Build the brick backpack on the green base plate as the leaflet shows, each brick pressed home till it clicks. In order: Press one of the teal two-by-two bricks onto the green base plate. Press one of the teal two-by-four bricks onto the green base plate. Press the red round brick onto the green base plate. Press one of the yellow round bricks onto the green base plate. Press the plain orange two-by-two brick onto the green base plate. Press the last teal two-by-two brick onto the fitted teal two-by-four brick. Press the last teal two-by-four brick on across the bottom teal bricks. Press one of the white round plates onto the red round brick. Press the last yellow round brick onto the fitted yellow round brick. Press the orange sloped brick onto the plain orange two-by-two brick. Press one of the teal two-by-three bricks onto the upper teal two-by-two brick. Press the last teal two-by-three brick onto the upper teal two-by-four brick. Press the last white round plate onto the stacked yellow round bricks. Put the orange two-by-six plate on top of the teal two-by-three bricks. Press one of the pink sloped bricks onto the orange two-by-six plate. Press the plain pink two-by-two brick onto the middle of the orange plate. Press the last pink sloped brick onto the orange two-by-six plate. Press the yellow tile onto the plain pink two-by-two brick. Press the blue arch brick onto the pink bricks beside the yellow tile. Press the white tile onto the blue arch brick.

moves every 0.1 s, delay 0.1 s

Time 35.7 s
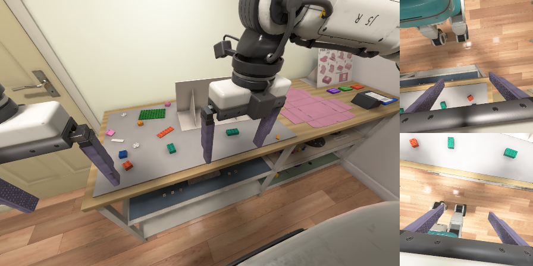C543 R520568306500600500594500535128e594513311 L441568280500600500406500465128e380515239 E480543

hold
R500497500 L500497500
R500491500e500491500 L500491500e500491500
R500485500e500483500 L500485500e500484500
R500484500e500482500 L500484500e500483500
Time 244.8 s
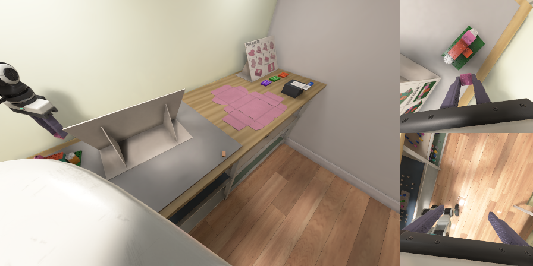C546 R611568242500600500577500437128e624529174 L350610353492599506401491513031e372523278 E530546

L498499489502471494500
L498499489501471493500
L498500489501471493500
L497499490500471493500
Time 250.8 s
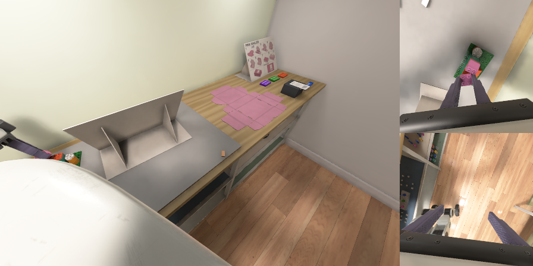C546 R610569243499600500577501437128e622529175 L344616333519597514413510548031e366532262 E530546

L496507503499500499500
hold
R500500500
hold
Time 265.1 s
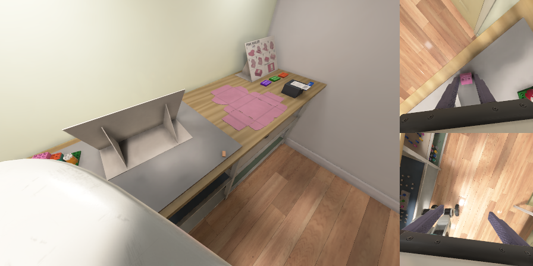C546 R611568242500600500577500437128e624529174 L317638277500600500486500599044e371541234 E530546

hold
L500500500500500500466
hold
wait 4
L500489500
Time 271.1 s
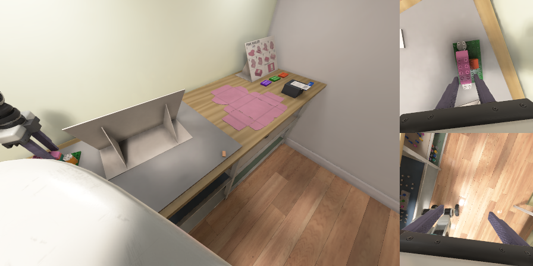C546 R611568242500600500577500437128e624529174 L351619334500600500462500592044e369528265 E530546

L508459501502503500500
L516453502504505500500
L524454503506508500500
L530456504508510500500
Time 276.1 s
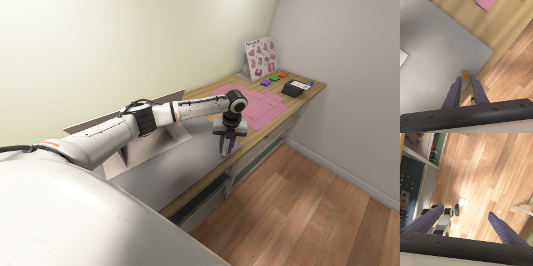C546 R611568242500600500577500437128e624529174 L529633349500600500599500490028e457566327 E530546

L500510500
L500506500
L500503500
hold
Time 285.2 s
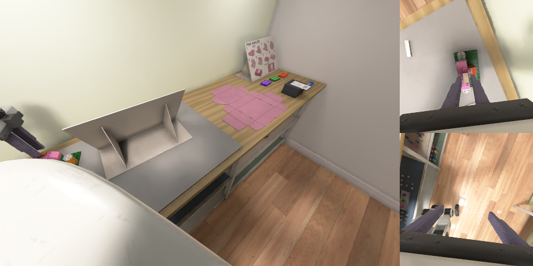C546 R611568242500600500577500437128e624529174 L343613332500600500462500593023e368529264 E530546

hold
hold
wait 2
L500503500
L500505500
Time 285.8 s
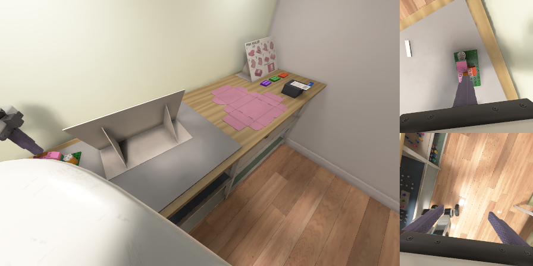C546 R611568242500600500577500437128e624529174 L343613332500600500462500593000e368529264 E530546

L500505500
L500504500
L500506500
L500509500
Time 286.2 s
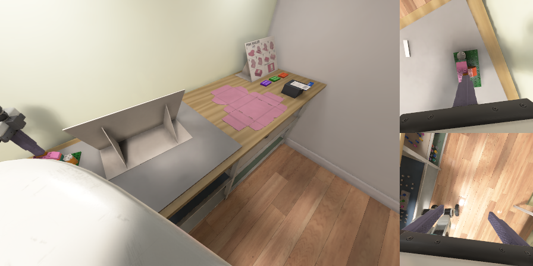C546 R611568242500600500577500437128e624529174 L343615332500600500462500593000e368529264 E530546

L500510500
L500512500
L500513500
L500512500
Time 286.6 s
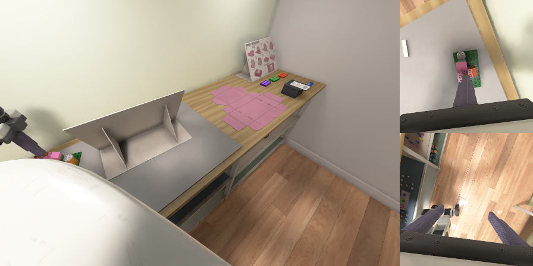C546 R611569242500600500577500437128e623529174 L342616333500600501462499593000e368530265 E530546

L500509500
L500505500
L500503500
L500502500
L500501500
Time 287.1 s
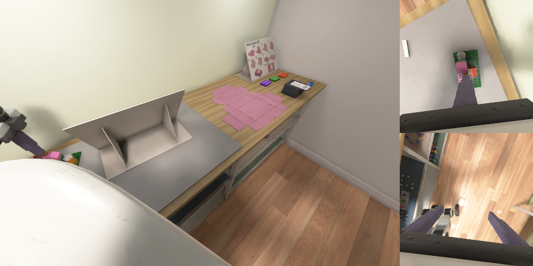C546 R611568242500600500577500437128e624529174 L343616333500600500462500593000e368530265 E530546

hold
hold
L500492500500500500528
L500485500
L500487500
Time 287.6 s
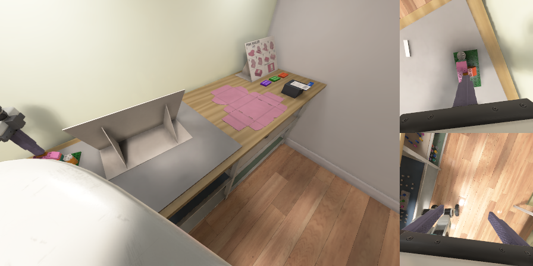C546 R611568242500600500577500437128e624529174 L343613333500600500462500593000e368529264 E530546

L500494500
L500498500
hold
hold
hold
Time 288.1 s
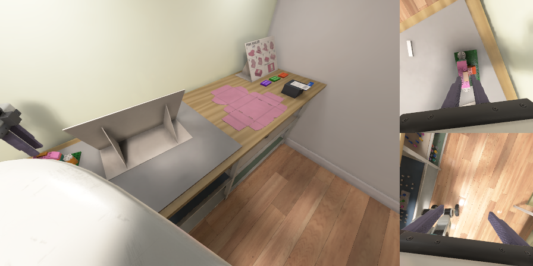C546 R611568242500600500577500437128e624529174 L343611332500600500462500593028e368528264 E530546

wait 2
B500500496
B500500484
B500500467
R501500499 L501500501 B500500451
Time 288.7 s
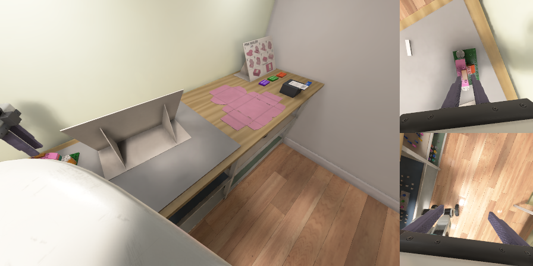C546 R611568242500600500577500437128e624529174 L343611332500600500462500593028e369528263 E530546

B500500441
R500500499 L501500501 B500500436
B500500437
B500500443
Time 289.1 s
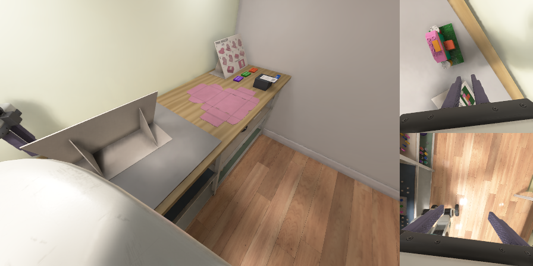C546 R611568242500600500577500437128e624529174 L343611333500600500462500593028e368528264 E530546

B500500455
B500500470
R500500501 L499500499 B501500487
R500500502 L498500498 B507500497
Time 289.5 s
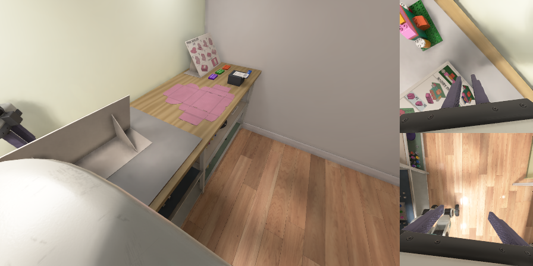C546 R611568242500600500577500437128e624529173 L343611333500600499462501593028e368528264 E530546

B520500500
B536500499
B548500497
R501501502 B554500496
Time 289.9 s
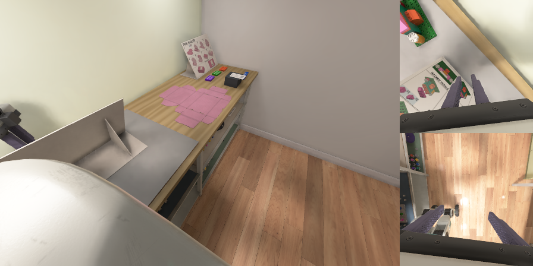C546 R611568243500600500577500437128e624529175 L343611333500600500462500593028e369528264 E530546

B555500496
B552500496
L500500500 B543499497
B529499498
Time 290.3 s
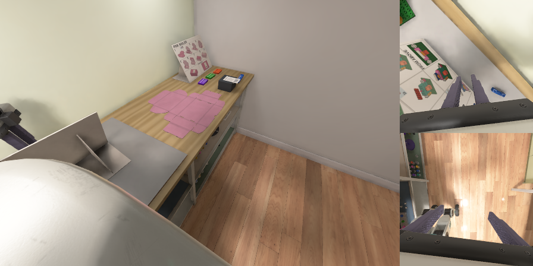C546 R611568242500600500577500437128e624529174 L343611332500600500462500593028e368528263 E530546

B514500499
hold
hold
hold
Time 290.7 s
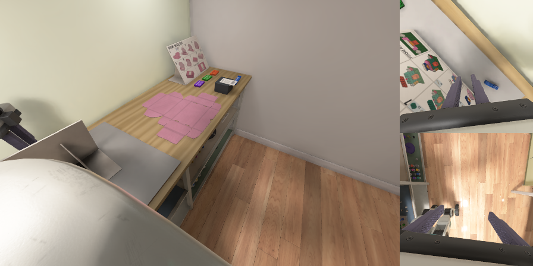C546 R611568242500600500577500437128e624529174 L343611332500600499462501593028e368528264 E530546

hold
hold
hold
L502503506500495500500
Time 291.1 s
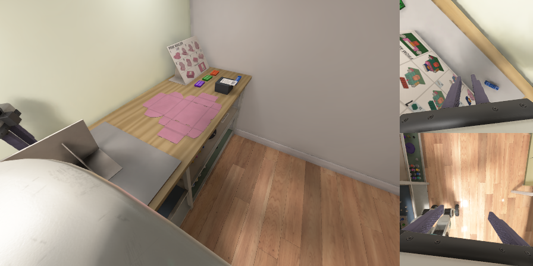C546 R611568242500600500577500437128e624529174 L343611332500600500462500593028e368528263 E530546

L505507513500489500500
L507512521500482500500
L508515527500477500500
L510516530500475500500
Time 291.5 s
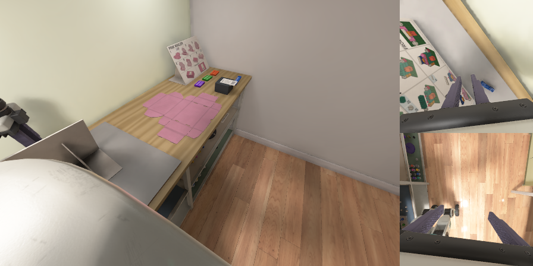C546 R611568242500600500577500437128e624529174 L345614338500600500448500585028e369530269 E530546

L511516531500474500500
L511516531500473500500
L510517531500473500500
L510518530500474501500
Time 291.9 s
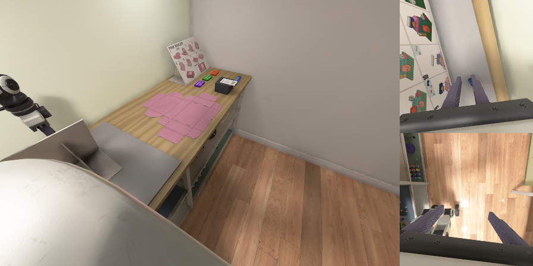C546 R611568242500600500577500437128e624529174 L349621351501600499419501558028e373533283 E530546

L509517528501476501500
L507516520501483500500
L503514512500490500500
L501509506500495500500
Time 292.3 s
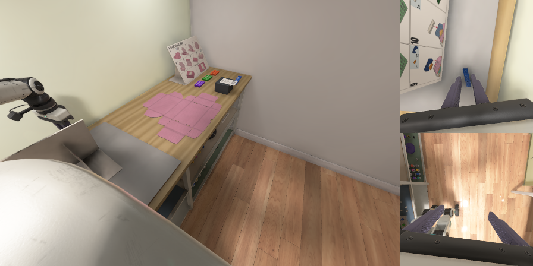C546 R611568242500600500577500437128e624529174 L353628363501600500404501527028e379538296 E530546

hold
L500500500
hold
hold
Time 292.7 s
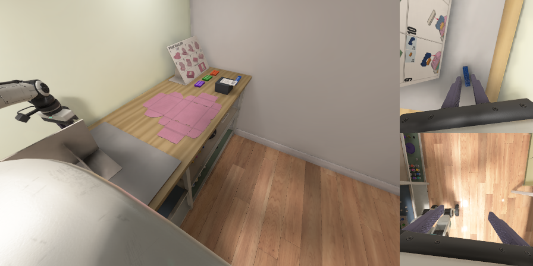C546 R611568242500600500577500437128e624529174 L353631364501600500403501523028e380540299 E530546

L500508500
L500516500
L499517500
L499513501
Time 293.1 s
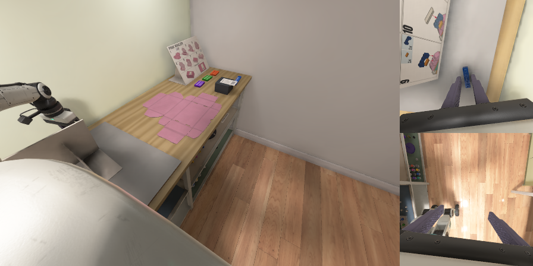C546 R611568242500600500577500437128e624529174 L353634364501600500403501523028e381541300 E530546

L500507500
hold
hold
L500499500500500501472
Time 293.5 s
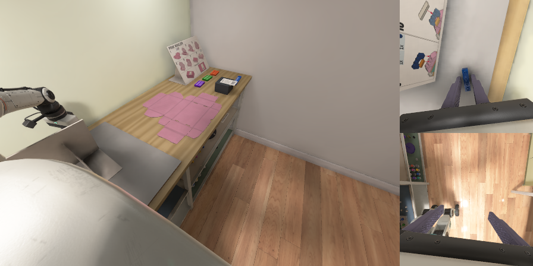C546 R611568242500600500577500437128e624529174 L353638364501600500403501523028e382542301 E530546

hold
hold
hold
hold
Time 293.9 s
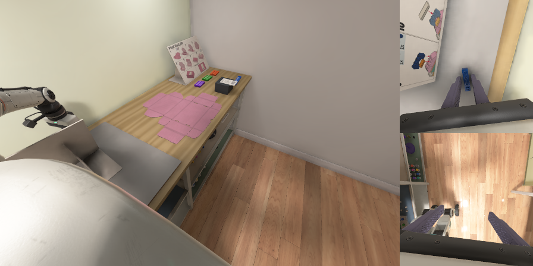C546 R611568242500600500577500437128e624529174 L353638364500600500403500523028e382542301 E530546

hold
hold
hold
L500490500500501500500
L502478500500503499500
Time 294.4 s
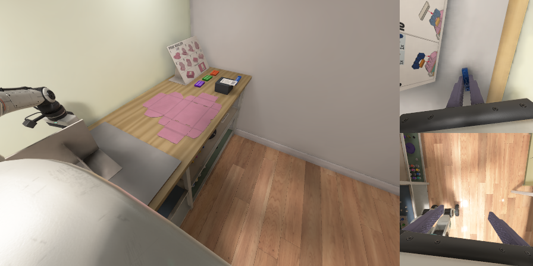C546 R611568242500600500577500437128e624529174 L353637364500600500403500523015e382542301 E530546

L507469501500508499500
L513466501500513500500
L515470501500516500500
L515477501500517500500
